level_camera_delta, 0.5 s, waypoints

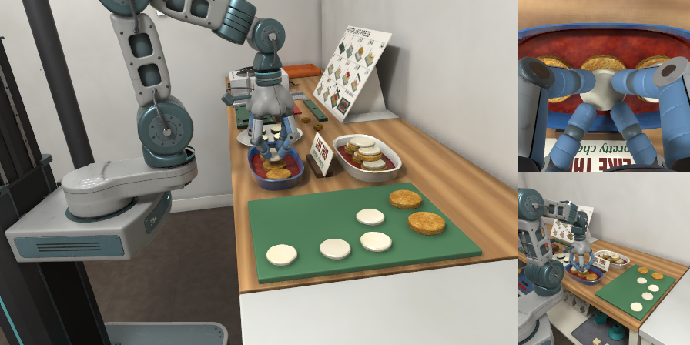R 9 333 851, 0 100 0, 62 0 78, 29, tips 0 -24 156, 24 0 155, 0 23 155, -24 0 155. Base. Camera 390, -3 42 91, 100 8 0

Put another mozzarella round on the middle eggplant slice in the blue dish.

R500515500500500500507t500494501i505500502m500506502r495500502 B500500500
